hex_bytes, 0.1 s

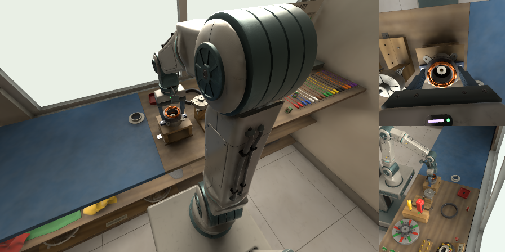R -73 446 447, 0 100 0, -91 0 -40, 79. Camera 576, 0 76 65, 100 0 0

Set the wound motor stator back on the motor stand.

7FB8038177F3802802136
